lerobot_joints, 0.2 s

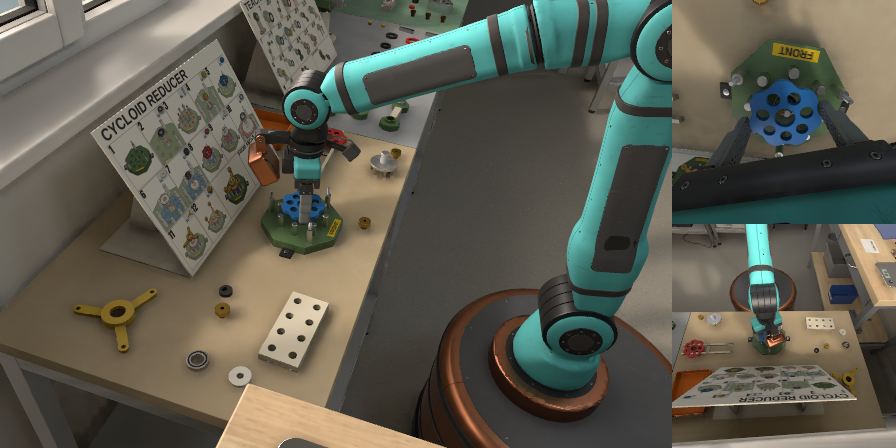R joints -2 4 113 0 63 -17, 655 19 793, 0 0 -100, -32 95 0, 86. Camera 461 851 1465, 11 -76 -64, -97 -23 10
{"j1.pos": -1.8, "j2.pos": 3.8, "j3.pos": 113.5, "j4.pos": 0.0, "j5.pos": 62.7, "j6.pos": -17.0, "grip.pos": 78}

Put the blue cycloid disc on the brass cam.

{"j1.pos": -1.7, "j2.pos": 3.7, "j3.pos": 113.7, "j4.pos": 0.0, "j5.pos": 62.6, "j6.pos": -17.1, "grip.pos": 69}
